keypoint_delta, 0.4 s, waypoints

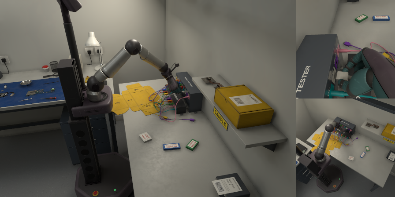R 226 844 1435, 63 77 11, -3 16 -99, 6, tips 15 32 123, 16 60 125, 7 45 63, -10 43 56, -22 42 51. Base. Camera 1819, -2 53 85, 100 4 0

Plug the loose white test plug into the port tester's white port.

R495513501521481495521480507t505531486i506469484m500500500r500500500l500500500 B500500500
